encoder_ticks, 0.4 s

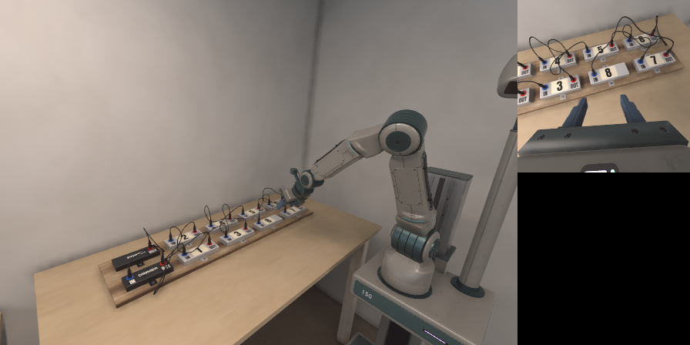R joints 6 22 -73 129 27 8 3, 160 -476 192, -11 -64 -76, -99 17 0, 61. Torso joints 514. Base. Camera 912 184 646, -63 -71 -30, -76 65 4
2118,2304,1212,3520,2357,2134,2079,61,514,0,0,2048

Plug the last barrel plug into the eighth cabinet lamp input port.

2108,2306,1201,3521,2356,2137,2081,61,514,0,0,2048
